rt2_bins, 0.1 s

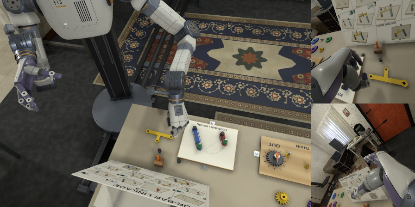R 553 -35 431, 55 81 -21, 82 -57 -7, 96, tips 15 -12 123, 21 106 124, 4 106 125, -13 107 122, -28 104 102. L 555 331 79, 4 -23 -97, -98 -18 0, 13, tips 17 -26 105, 18 -65 107, 7 -43 74, -10 -40 65, -21 -39 59. Base. Camera 1022 315 949, -58 -3 -82, 9 99 -10

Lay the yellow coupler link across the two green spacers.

0 128 128 128 128 128 128 0 128 128 128 128 128 128 128 128 128 128 128 128 128 128 128 125 124 125 136 128 110 233 128 128 128 128 127 128 128 128 128 128 128 128 128 128 128 128 128 128
